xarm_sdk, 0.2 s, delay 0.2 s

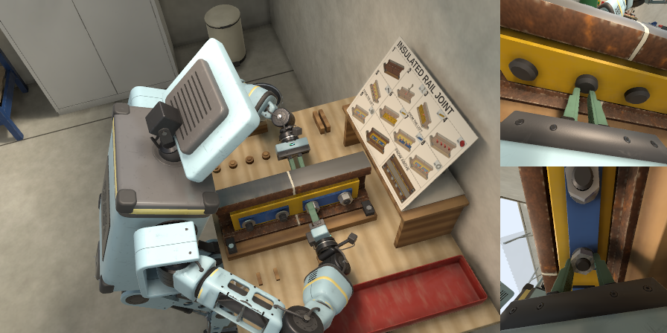R 467 -66 102, -1 100 0, 23 0 -97, 35. L 470 77 97, 1 -91 -42, -100 -2 1, 16. Base. Camera 252 -766 1316, 4 61 -79, 97 -22 -12
right.set_servo_cartesian([467.0, -65.6, 101.5, -90.1, -13.1, 0.4])
right.set_gripper_position(274)
left.set_servo_cartesian([470.2, 76.5, 96.5, 178.2, -64.9, -87.3])
left.set_gripper_position(121)
base.move(0.0, 0.0, 0.0)

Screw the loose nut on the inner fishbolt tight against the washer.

right.set_servo_cartesian([466.2, -66.1, 104.0, -89.8, 16.0, 0.1])
right.set_gripper_position(213)
left.set_servo_cartesian([469.2, 71.4, 97.3, 178.3, -65.0, -87.4])
base.move(0.0, -0.1, 0.0)
